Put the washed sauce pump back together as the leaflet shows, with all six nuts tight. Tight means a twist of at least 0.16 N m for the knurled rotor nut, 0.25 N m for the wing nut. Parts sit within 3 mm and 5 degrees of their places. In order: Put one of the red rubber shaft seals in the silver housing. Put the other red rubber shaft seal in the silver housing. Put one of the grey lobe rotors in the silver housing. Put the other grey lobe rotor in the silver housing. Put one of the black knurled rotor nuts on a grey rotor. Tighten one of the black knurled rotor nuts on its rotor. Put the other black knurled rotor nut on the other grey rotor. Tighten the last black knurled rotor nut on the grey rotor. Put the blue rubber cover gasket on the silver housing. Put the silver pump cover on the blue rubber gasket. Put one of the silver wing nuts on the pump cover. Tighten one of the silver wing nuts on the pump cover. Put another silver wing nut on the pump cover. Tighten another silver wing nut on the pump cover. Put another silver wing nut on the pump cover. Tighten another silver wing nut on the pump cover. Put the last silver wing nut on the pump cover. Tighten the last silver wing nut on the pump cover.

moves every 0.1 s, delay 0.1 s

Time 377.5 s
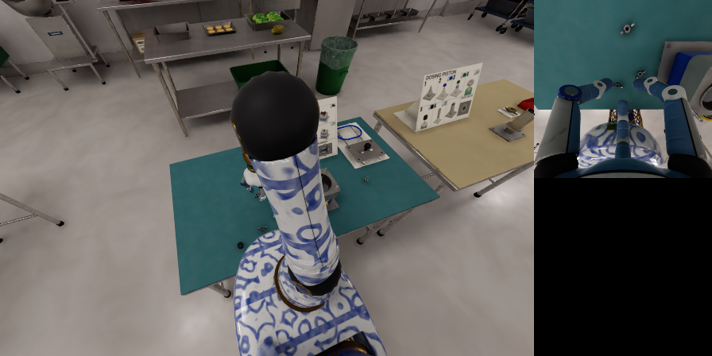C554 R484659348501600500600499501034t500475647i522513646m478512647e500534297 E480554

R442511472500454501500
R443512470500454501500
R443512468499454501500
R444512466499454501500
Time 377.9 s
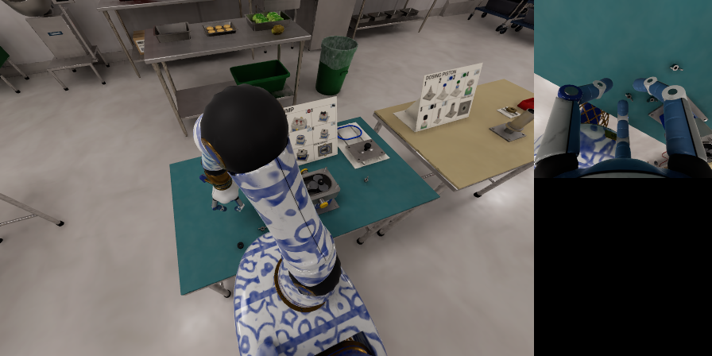C554 R459664335501600501575499567034t500475647i522513646m478512647e490537296 E480554

R446513465499454501500
R447513464499454501500
R447514463499454500500
R447514462499454500500
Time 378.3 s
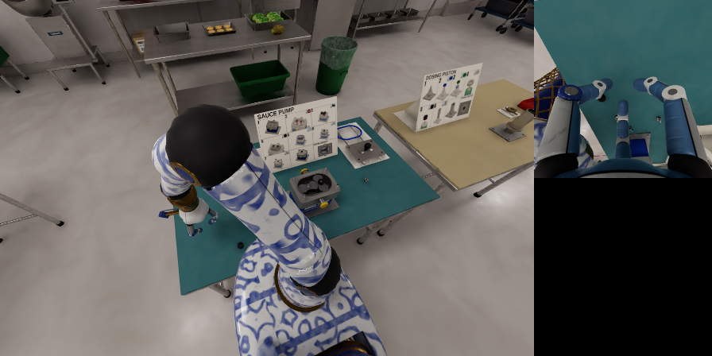C554 R435670318501600501512499599034t500475647i522513646m478512647e479543294 E480554

R447514462499454501500
R448515463499453501500
R448516463499454501500
R447516463499454501500
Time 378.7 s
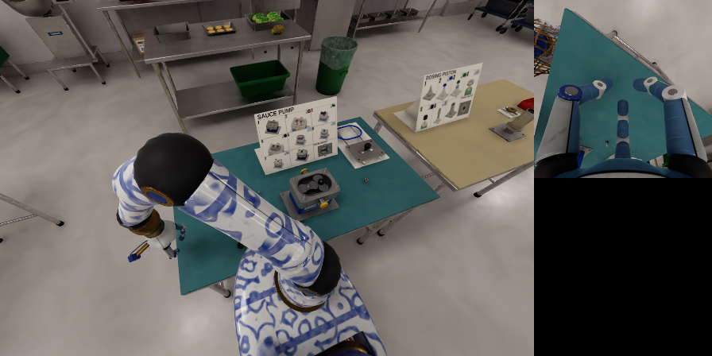C554 R412676301501600500444500583034t500475647i522513646m478512647e466553293 E480554

R447516464500453501500
R448516464500454501500
R447517464500454501500
R447517465499454501500
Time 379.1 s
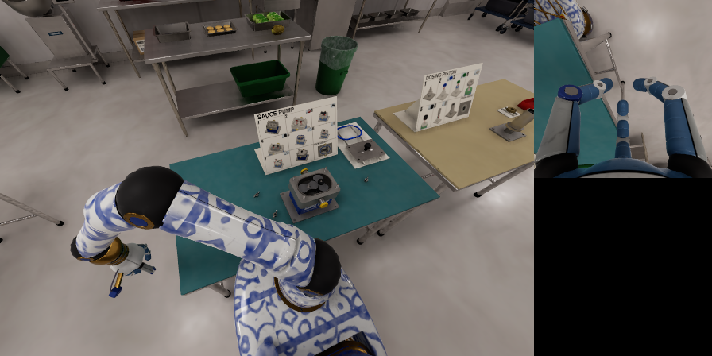C554 R388683285501600501403500524034t500475647i522513646m478512647e452570290 E480554

R449517467499456500500
R458514473500464501500
R470511481500474501500
R485506491500486501500
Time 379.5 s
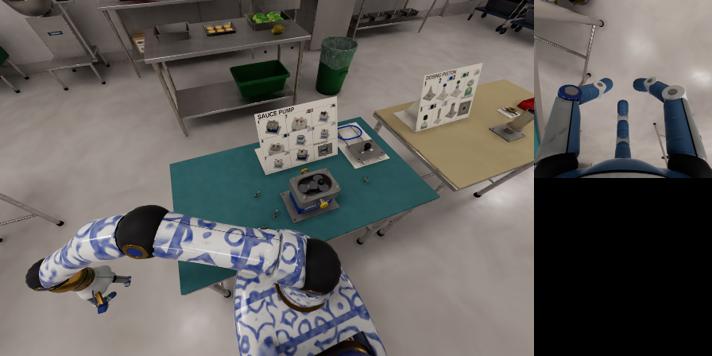C554 R370688272501600500405501469034t500475647i522513646m478512647e443592284 E480554

R495503499
hold
hold
hold
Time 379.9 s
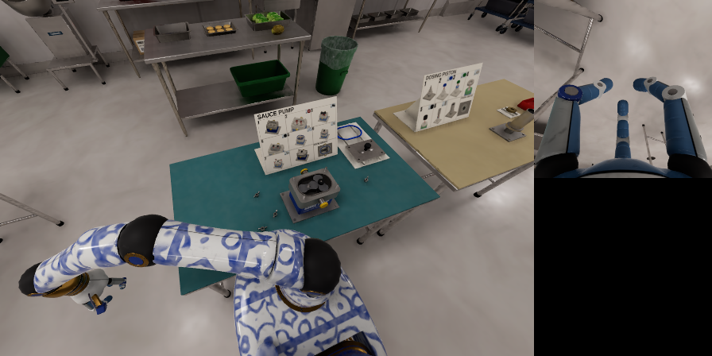C554 R369689272500600501406500465034t500475647i522513646m478512647e442593284 E480554

B500496500
B500488500
B501479500
B501470500
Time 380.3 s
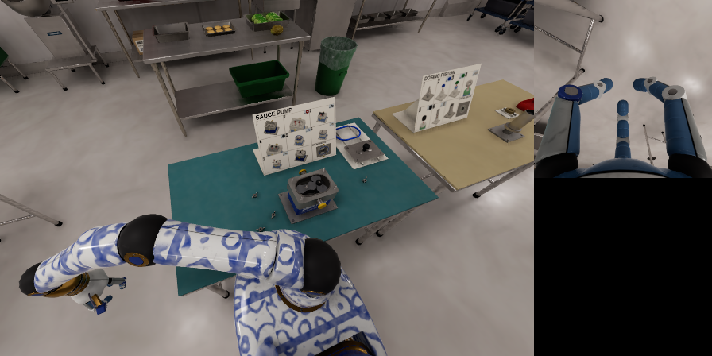C554 R369689272500600501406500466034t500475647i522513646m478512647e442593284 E480554

B501463500
B501456500
B501449499
B501444499
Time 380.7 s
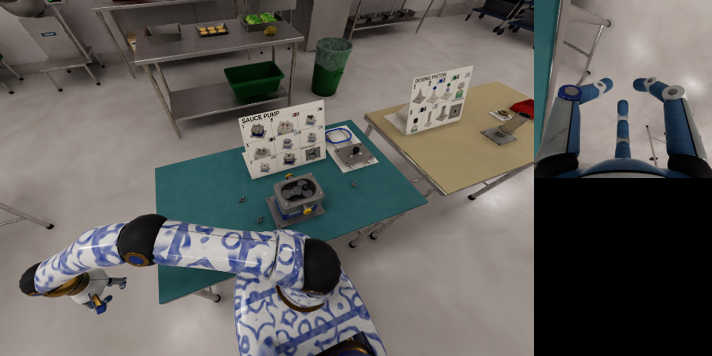C554 R369689272500600501406500466034t500475647i522513646m478512647e443593284 E480554

B501439500
B501436500
B501434499
B502433499
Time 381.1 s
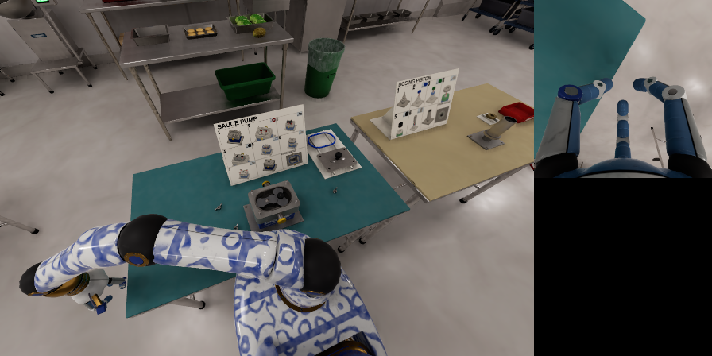C554 R369689272500600500406500466034t500475647i522513646m478512647e442593284 E480554

B502433500
B501435500
B501438499
B501442499
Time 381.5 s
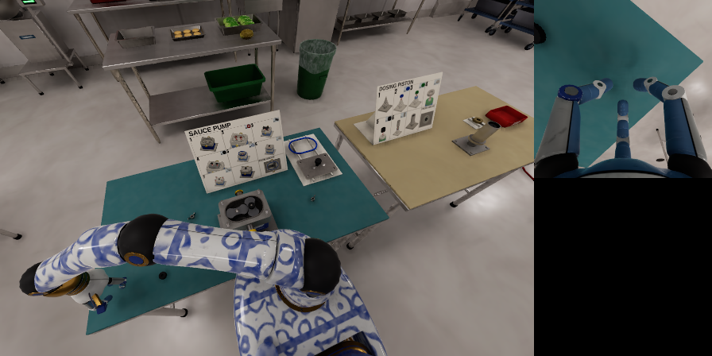C554 R368689272500600500406500466034t500475647i522513646m478512647e442593284 E480554

B501446500
B501452500
B501459499
B501466499
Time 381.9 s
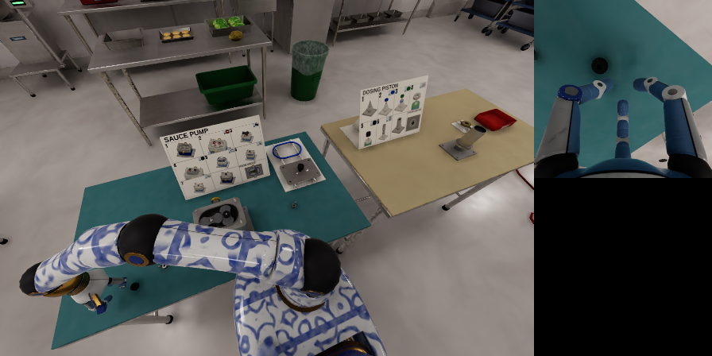C554 R368689272500600500406500466034t500475647i522513646m478512647e442593284 E480554

B501474500
B500483500
B500492500
hold
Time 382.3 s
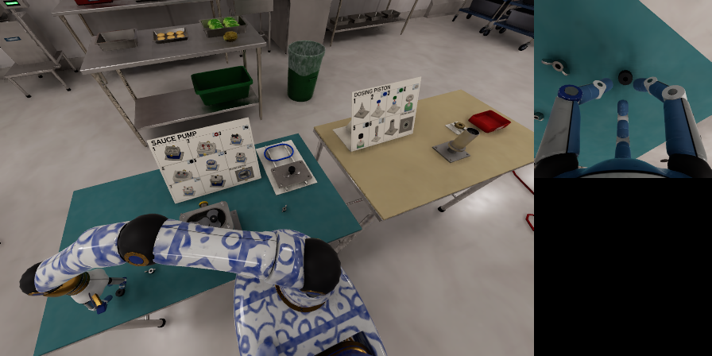C554 R368689272500600500406500466034t500475647i522513646m478512647e442593284 E480554

hold
hold
R501503498
R501509497
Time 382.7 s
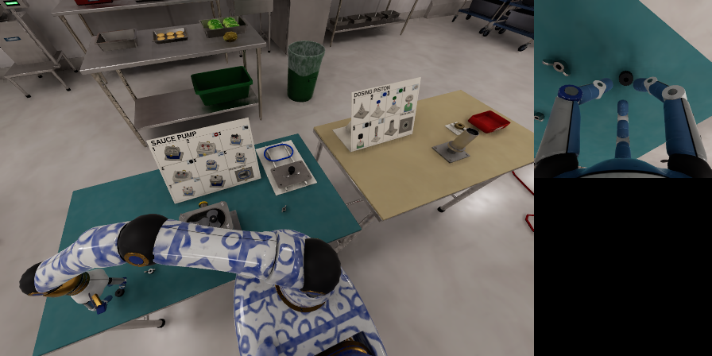C554 R369690272500600500406500466034t500475647i522513646m478512647e442594284 E480554

R500514497
R500516497
R501514498
R500510499
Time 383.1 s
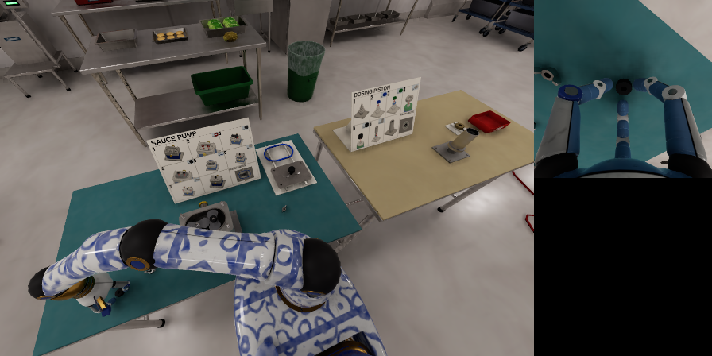C554 R369696270500600500406500466034t500475647i522513646m478512647e441598283 E480554

hold
R500501500
hold
Ri501500501
Rt500503500i499499501m502499500
Rt500505500i497498500m504498500
Rt500505500i496497500m504498500
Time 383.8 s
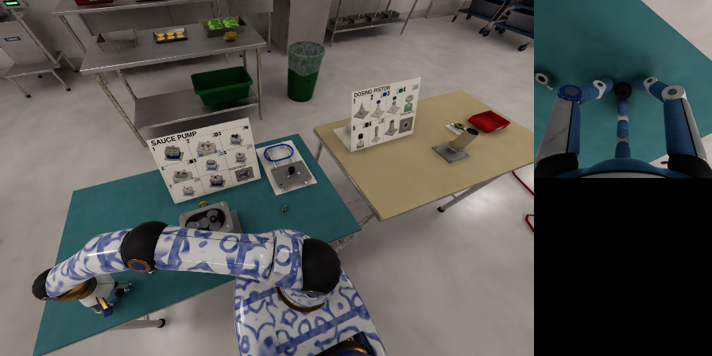C554 R369697270500600500406500466032t500476647i521512647m479512646e441599283 E480554

Rt500505500i496497500m504498500
Rt500505500i496498500m504498500
Rt500505500i496498500m504498500
Rt500501499i499499499m501499499
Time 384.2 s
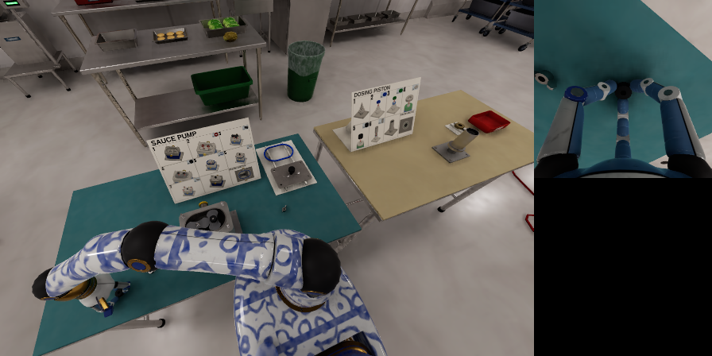C554 R369697270500600500406500466023t500482647i517510647m483510647e441599283 E480554

Rt500504498i495497497m506496497
Rt500505497i493496496m507495496
Rm507496497
Ri494497498
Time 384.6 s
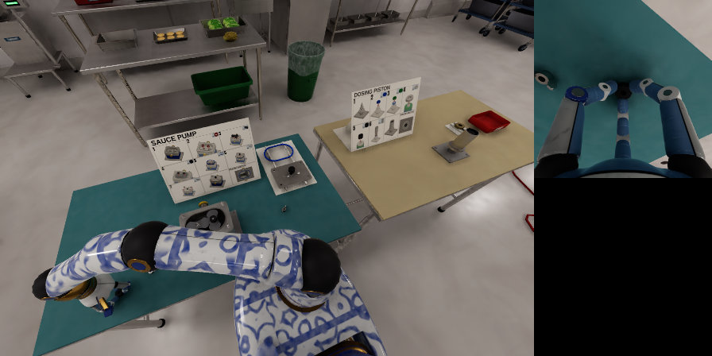C554 R369697270500600500406500466021t500482646i516510646m484509646e441599283 E480554

hold
hold
R501494500
R503486502500498500500
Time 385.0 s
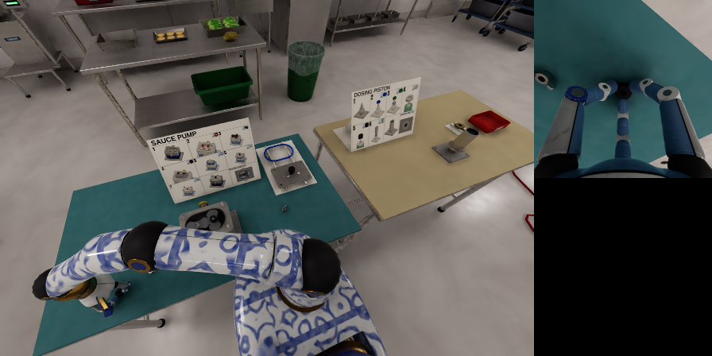C554 R369696270500600500406500466021t500482646i517510646m484509646e441598283 E480554

R511479508500488500500
R522474516499477500500
R533469525499468499500
R540466531500463499500
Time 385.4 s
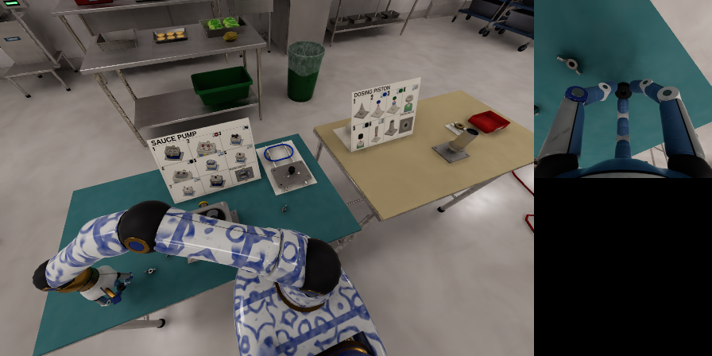C554 R378686277499600500421499438021t500482646i517510646m484510646e447581292 E480554

R543464533500461499500
R544464533500460498500
R544465533501459498500
R543465532500460498500
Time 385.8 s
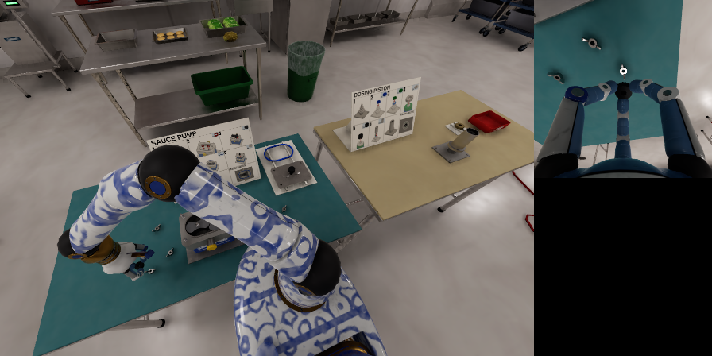C554 R397670291499600500471500404021t500482646i517510646m484510646e464562306 E480554

R543465533500460498500
R544466533500460498500
R545469534500460498500
R546475535500460499500
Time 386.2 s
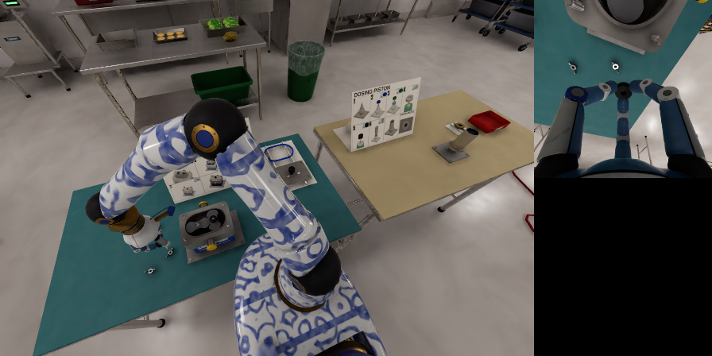C554 R416655306499600500532501405021t500482646i517510646m484510646e485549315 E480554

R547488536500460499500e547489520
R546502535500462498500
R534511526500471498500
R520515515500482499500
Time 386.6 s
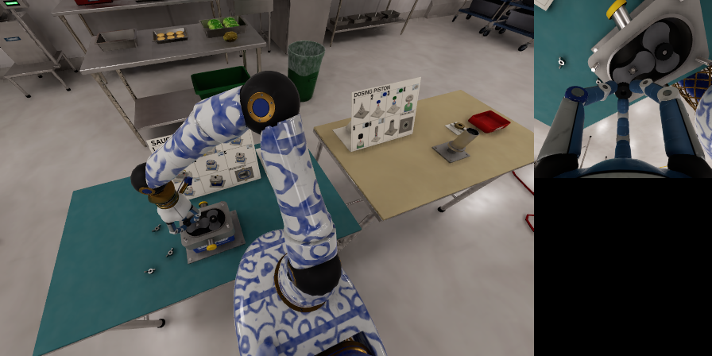C554 R434655320499600500576501435021t500482646i517510646m484510646e502546323 E480554

R509510506500491499500
hold
R500500500
hold
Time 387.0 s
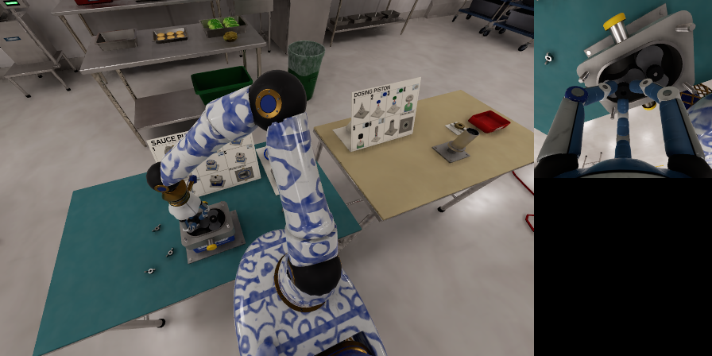C554 R437657322500600500581500442021t500482646i517510646m484510646e503547325 E480554

R500500500500499500500
R499501498500493500500i494496497
R498502496500488500500
R498504497500491500500
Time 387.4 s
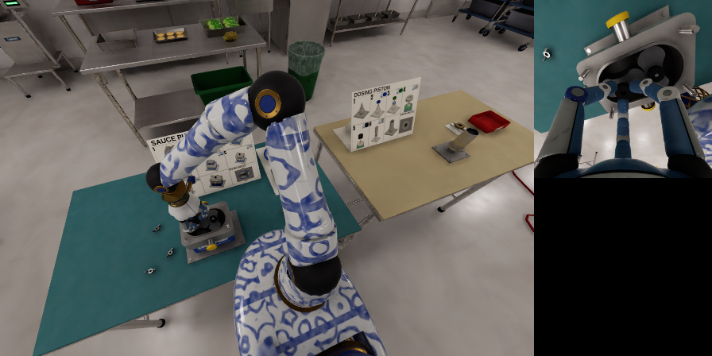C554 R436658321500600500587500450021t500482646i517509646m484510646e503548326 E480554

R500505499
R500505500
R500504500
R500504500
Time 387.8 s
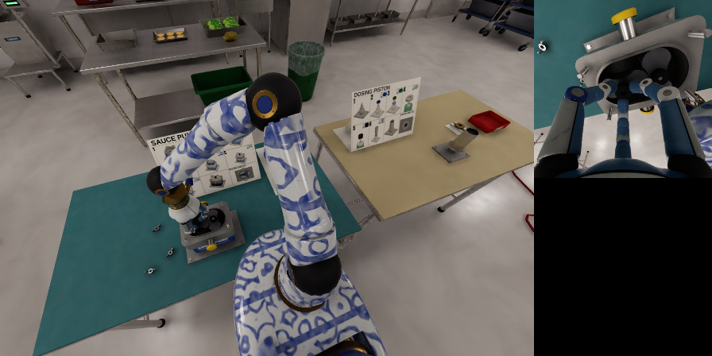C554 R436660321500600500588500453021t500482646i517509646m484510646e502549327 E480554

R501504500
hold
hold
R502501500
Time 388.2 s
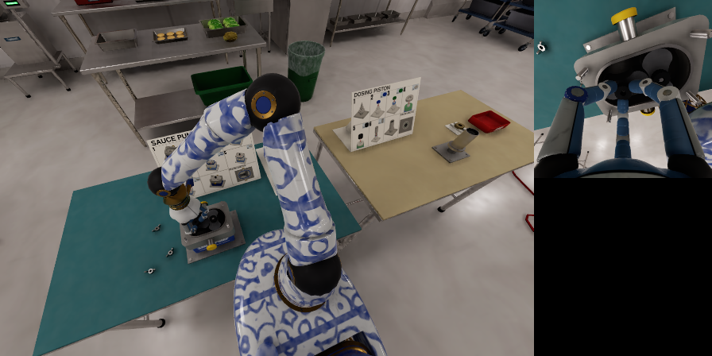C554 R436661321500600500588500453021t500482646i516509646m484509646e501549327 E480554

R502501501
R501501502
R500501502
R499501501
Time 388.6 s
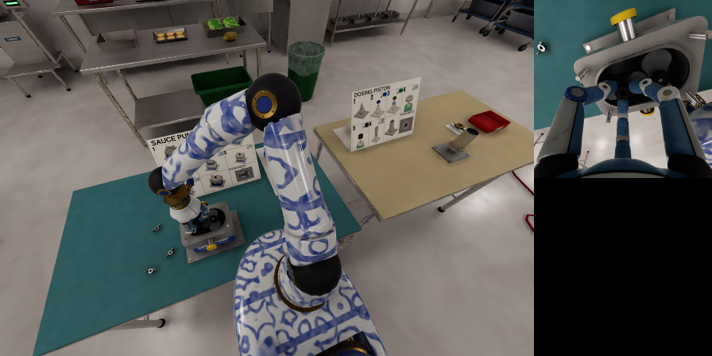C554 R436661321500600500588500453021t500482646i516509646m484509646e502549328 E480554

R498501500
R498502499
R498502498
R500501498
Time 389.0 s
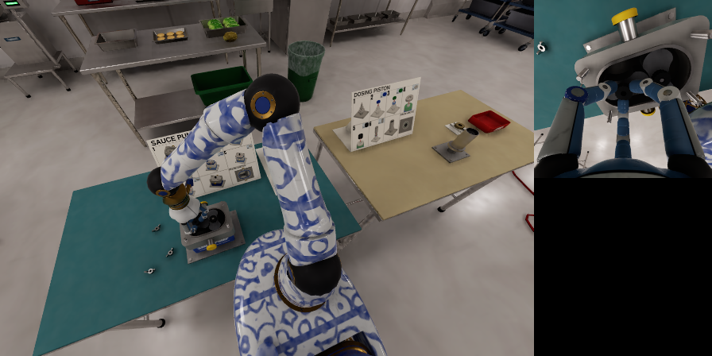C554 R436661321500600500588500453021t500482646i517509646m485510646e501549327 E480554

R501501498m505495498
R502502498
R503502499
R502500502
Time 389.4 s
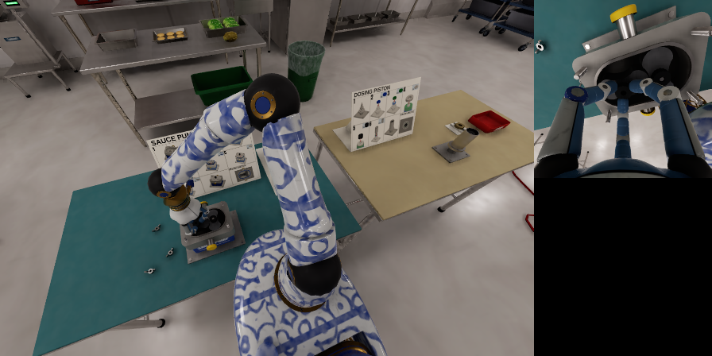C554 R437661320500600500588500453021t500482646i517509646m484509646e501549327 E480554

R501499503
R499500501
R498500500
hold
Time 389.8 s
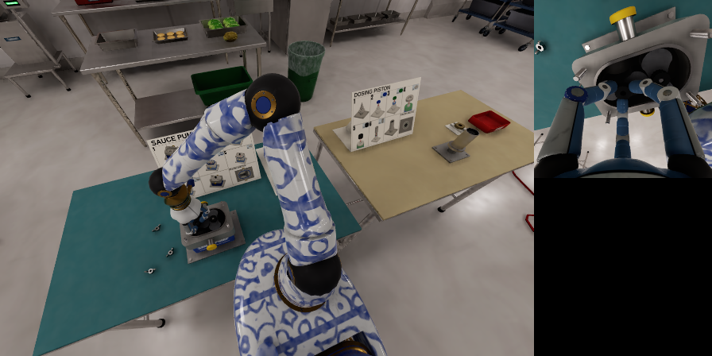C554 R437661321500600500588500453021t500482646i516509646m483509647e501549327 E480554

hold
R499501500
R499502500
R500503500
R500503501m507496496
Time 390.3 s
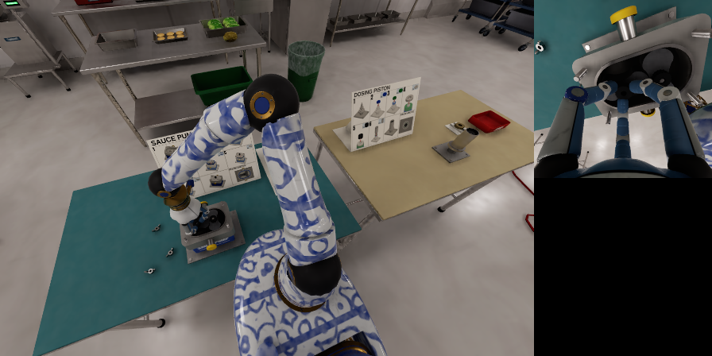C554 R436662320500600500588500453021t500482646i516510646m484509647e501550328 E480554

hold
Rt500504499
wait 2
R500501500500522500500
R500501500500545500500
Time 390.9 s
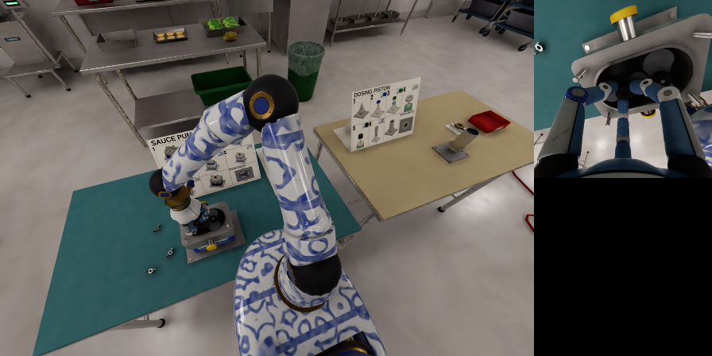C554 R436662321500600500586500448021t500483646i516510646m484510646e500549326 E480554

R500501500500552500500
R500501501500553500500
R500501501500553500500
R500501500500553500500m505494497
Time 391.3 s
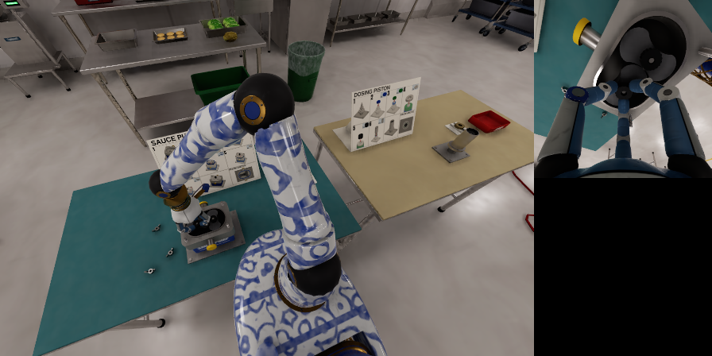C554 R436662321500600500524500403021t500483646i517509646m485510646e497545319 E480554

R500501500500553500500
R499501500500554500500
R499501500500554500500
R499501500500553501500i492498497m504495498
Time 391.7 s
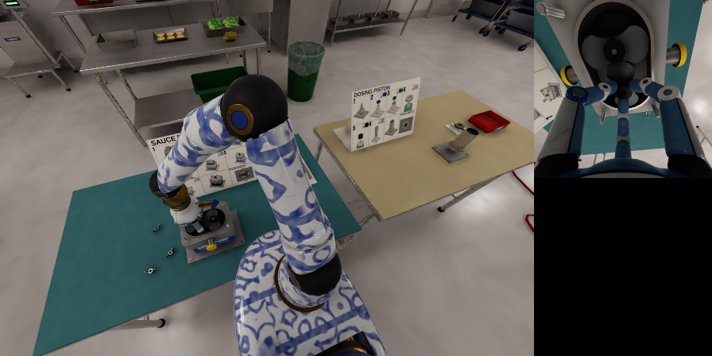C554 R436662321500600500446500416021t500482647i518508646m485509645e493542312 E480554

R500501500500553501500
R500501500500553500500
R499500500500553500500
R499500501500553500500
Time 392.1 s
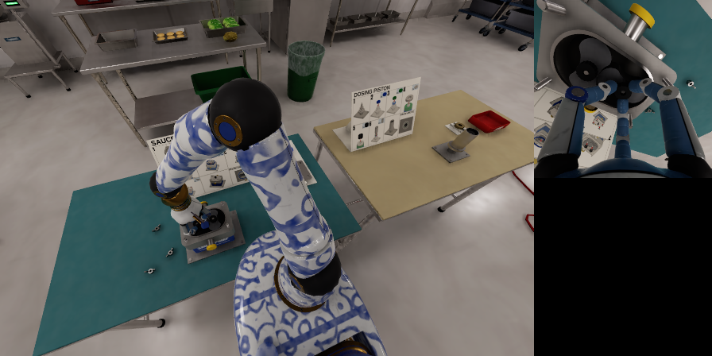C554 R437662321500600500402500481021t500482647i517509646m484509646e491541306 E480554

R499501501500553500500
R499501500500553500500
R499500500500553501500
R499500501501554501500t500506497i494499498m505497498
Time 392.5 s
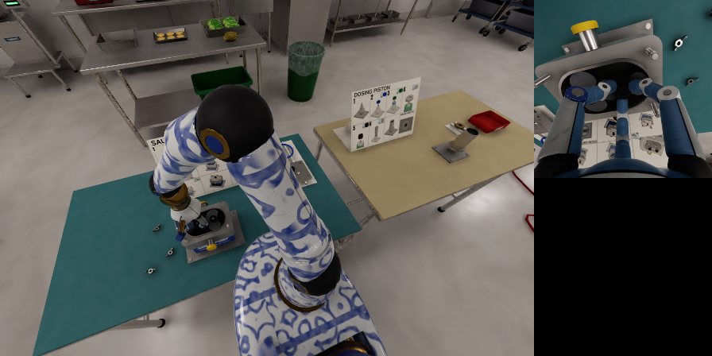C554 R437662320500600499419501558021t500481647i516509646m483508646e488540301 E480554

R499501501501554500500
R499500500500553500500
R499500501500553501500
R499500501501553501500
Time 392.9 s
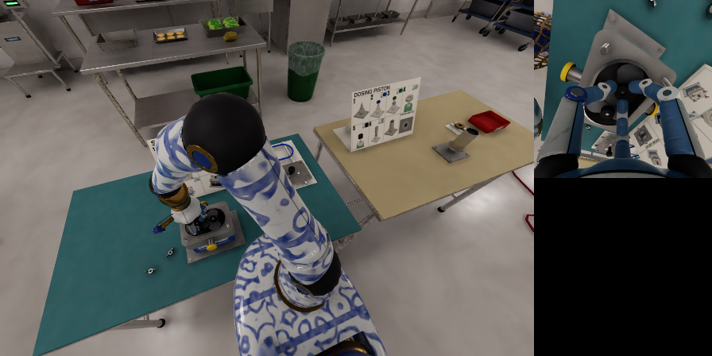C554 R437662320500600499486501599021t500482646i516509646m483508646e486540296 E480554

R499500501501553500500i496498498m507497497
R500500501500553500500
R500500501500553500500
R499500500500553500500
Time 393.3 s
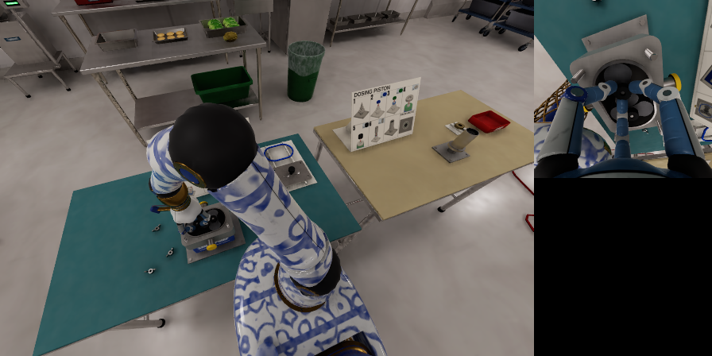C554 R437663321500600499563500578021t500482646i516509646m483509646e483540291 E480554

R499500500501553500500
R500500501501553500500
R500500501501552500500
R500500501500552500500i495496498
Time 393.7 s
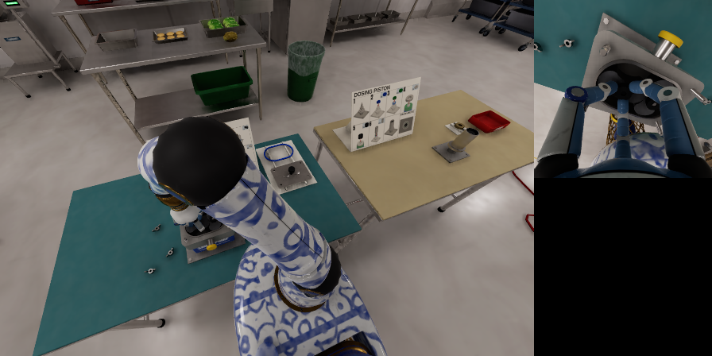C554 R436663321500600500600500507021t500482646i516510646m483510646e480541286 E480554

R500500500500552500500
R500500500501549500500e487506476
R500500500501530500500
R500500500500509500500
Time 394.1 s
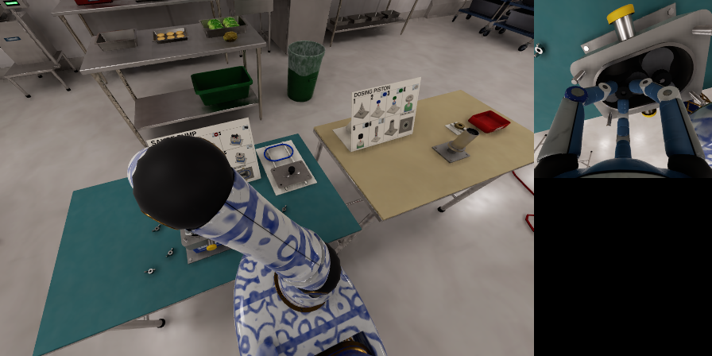C554 R436663321500600500579500438021t500483646i517509646m484510646e476543279 E480555

R500500501i492497497
R500500500500500500500
R500500500
Rt500503499i495498498m504496498
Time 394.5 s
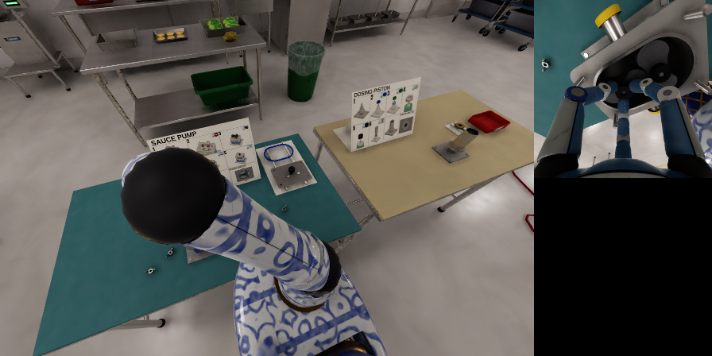C554 R436663321500600500576500435021t500483646i517509646m484510646e476543279 E480554

Rt500501499i498499499m501499499e497502495
R500500500500496500500t500499500i501500500m499500500
R500500499500476500500t500499500i501501500m499501500e500500499
R501500500500456500500t500498500i502501500m498501500
